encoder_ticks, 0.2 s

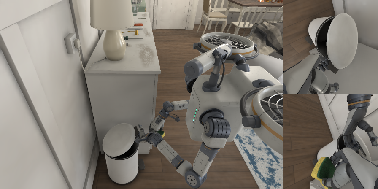R joints -36 18 -3 132 23 -65 -31, 243 -157 398, -3 -15 -99, 74 66 -12, 42, tips 16 12 125, 21 70 126, 4 68 126, -13 64 123, -27 64 109. L joints 8 17 -48 105 28 -46 149, 377 -119 482, 33 -94 -3, -20 -10 97, 50, tips 15 -14 125, 20 -80 126, 4 -79 125, -12 -80 122, -27 -82 109. Torso joints 227. Camera 384 665 1360, -2 -80 -60, -100 2 2
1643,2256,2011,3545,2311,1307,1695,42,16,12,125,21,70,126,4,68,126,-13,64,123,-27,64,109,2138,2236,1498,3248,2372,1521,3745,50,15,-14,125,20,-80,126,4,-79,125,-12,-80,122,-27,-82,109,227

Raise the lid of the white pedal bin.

1643,2255,2011,3544,2311,1308,1695,27,15,20,125,21,67,125,4,66,125,-13,63,122,-27,64,109,2191,2231,1535,3288,2411,1450,3756,49,15,-14,125,21,-78,125,4,-79,125,-12,-80,122,-27,-82,109,228
